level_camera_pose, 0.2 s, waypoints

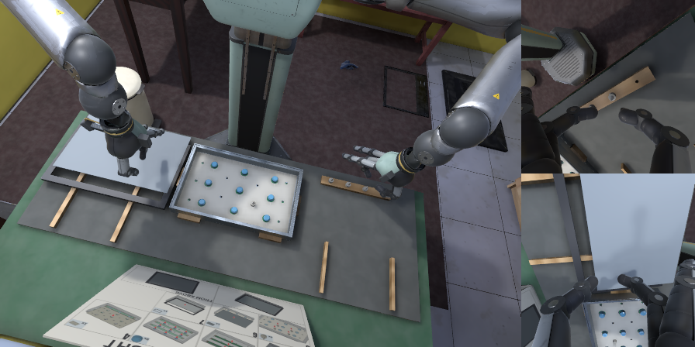R -237 661 367, 0 100 0, 21 0 98, 28, tips 0 -24 145, 23 101 131, 0 22 147, -23 101 131. L 391 701 364, -10 99 14, 60 17 -78, 27, tips 0 23 129, 23 -102 129, 0 -21 130, -23 -103 129. Base. Camera 1608, 9 88 47, 99 -11 0
R441665342500600500521500598028t500500500i500500500m500500500r500500500 L598675341490599514560517422027t500500500i500500500m500500500r500500500 B500500500

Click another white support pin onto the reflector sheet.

Ri500503498r500503497 L597680341490599514560517422027m500501500r500501500
